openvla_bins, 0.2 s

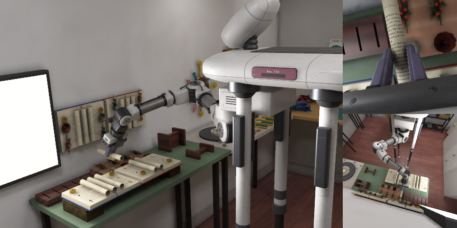R -287 182 1700, -35 77 54, 65 -22 73, 22. Base. Camera 723, -5 -97 -25

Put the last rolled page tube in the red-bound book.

170 123 132 128 128 128 47 128 128 128
